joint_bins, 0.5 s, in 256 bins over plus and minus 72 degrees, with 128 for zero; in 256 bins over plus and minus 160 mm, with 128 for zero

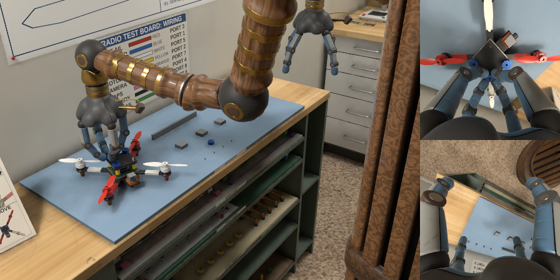R joints 71 46 -89 105 47 -101 -60, 602 -353 1061, 0 0 -100, 0 100 0, 195, tips 0 -110 179, 109 0 179, 0 109 179, -109 0 179. L joints -26 21 55 89 -17 -101 -29, 626 388 954, 0 0 -100, -100 -2 0, 15, tips 0 17 179, 17 0 179, -1 -18 179, -17 0 180. Torso joints 631. Base. Camera -449 736 1598, 73 -47 -49, -55 -83 -3

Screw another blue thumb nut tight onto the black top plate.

128 128 128 128 128 128 128 255 128 128 128 128 128 128 128 128 128 128 128 128 141 123 109 128 136 126 37 0 128 128 128 128 128 128 128 128 128 128 128 128 128 128 128 128
